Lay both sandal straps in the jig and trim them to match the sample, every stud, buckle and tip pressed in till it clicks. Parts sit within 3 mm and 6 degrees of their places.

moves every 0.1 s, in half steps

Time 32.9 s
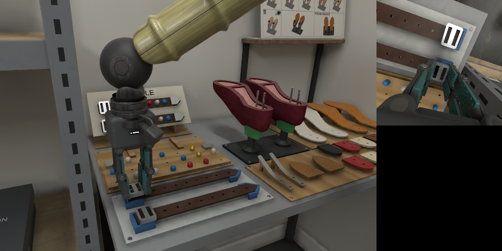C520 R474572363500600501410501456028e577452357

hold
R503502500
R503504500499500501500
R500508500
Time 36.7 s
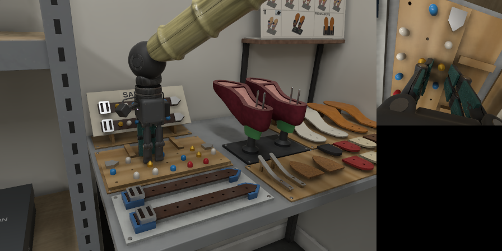C520 R476575406500600500459500591035e568458355

hold
hold
R500500500500500500465
hold
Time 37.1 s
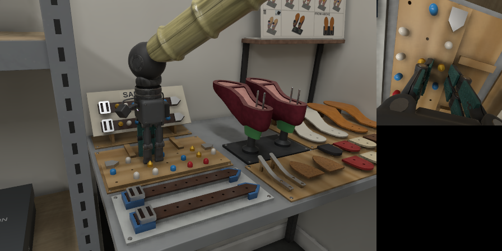C520 R476576406500600500458500591031e568458355

hold
R501500499
hold
R501488499
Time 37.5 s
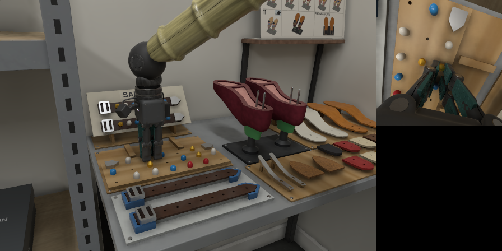C520 R477575406500600500458500591012e568458355

R501470496
R508462474
R519470443e522448483
R525484419e526440478
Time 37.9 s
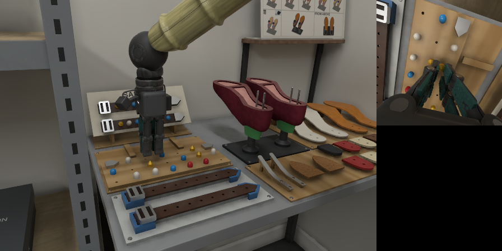C520 R479569400500600500458500591012e571450353

R529494406e522440474
R531498399e518442470
R531500399e514446469
R531500399e511448466
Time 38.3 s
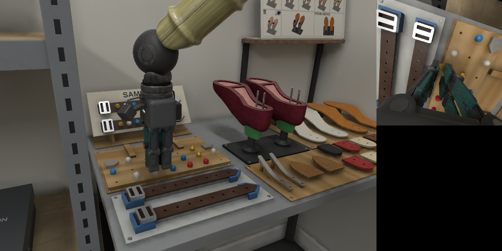C520 R485569379500600501458499591012e575437346

R532500400e508450463
R528500408e504456465
R525500416e501462467
R520506433e498474476
